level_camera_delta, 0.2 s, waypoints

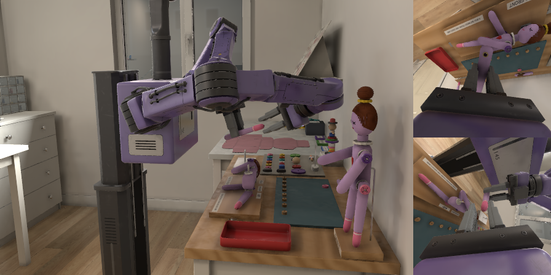R 172 177 1126, -67 46 58, -31 -89 34, 27. L 94 215 1210, 26 94 -22, 66 0 75, 22. Base. Camera 438, 0 19 98, 100 2 0

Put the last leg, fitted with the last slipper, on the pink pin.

R510494453476500472500 L501508493506514503478 B500500500
